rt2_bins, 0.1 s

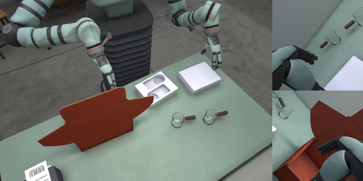R 428 -182 194, 0 -1 -100, 99 14 0, 81, tips 13 -10 103, 18 89 104, 3 90 105. L 467 269 165, 0 -1 -100, -100 0 0, 81, tips 13 10 103, 18 -89 104, 3 -90 105. Base. Camera 925 -244 800, -54 19 -82, 36 93 -2

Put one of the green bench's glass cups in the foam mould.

0 128 128 128 128 128 128 0 128 128 128 128 128 128 128 128 128 128 128 128 128 128 128 0 128 128 128 128 128 128 128 128 128 131 133 128
